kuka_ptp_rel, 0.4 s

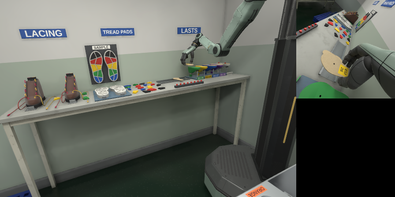R joints 57 37 80 42 -109 -80, 507 -420 973, 8 -5 -100, 78 62 3, 45, tips 19 24 149, 31 88 150, 8 87 149, -13 51 67. Torso joints 671. Base. Camera 293 1084 1111, 38 -87 -31, -92 -38 -7

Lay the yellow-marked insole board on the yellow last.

PTP_REL {A1 10.42, A2 1.63, A3 -2.65, A4 1.35, A5 -0.26, A6 -6.17}
GRIP(29.5)
